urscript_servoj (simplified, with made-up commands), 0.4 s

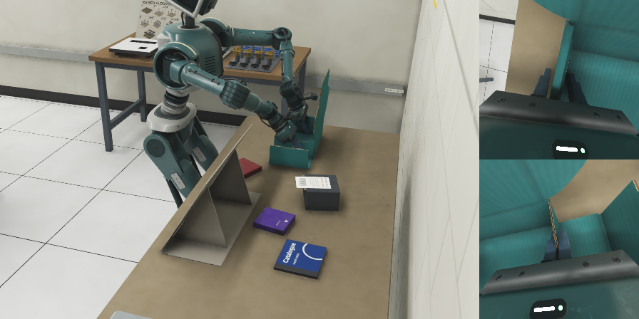R joints 87 33 -120 108 -153 64 -75, 526 -135 840, 69 -2 -72, -3 -100 0, 2. L joints 90 21 -119 96 57 -69 85, 517 115 827, 43 20 -88, -2 -97 -23, 32. Torso joints 389. Base. Camera 740 -1988 1757, -22 86 -46, 97 25 1
right: servoj([1.5146, 0.5738, -2.0948, 1.8855, -2.6727, 1.1100, -1.3076])
right: rq_move(250)
left: servoj([1.5747, 0.3633, -2.0846, 1.6745, 0.9944, -1.2071, 1.4765])
left: rq_move(180)
set_torso([0.389])
set_base([0.000, 0.000, 0.0000])

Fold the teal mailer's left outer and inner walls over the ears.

right: servoj([1.4909, 0.5729, -2.1038, 1.8977, -2.7689, 1.1319, -1.2616])
right: rq_move(255)
left: servoj([1.5692, 0.3585, -2.0953, 1.6845, 0.9580, -1.2267, 1.5121])
set_torso([0.387])
set_base([0.000, 0.000, 0.0001])
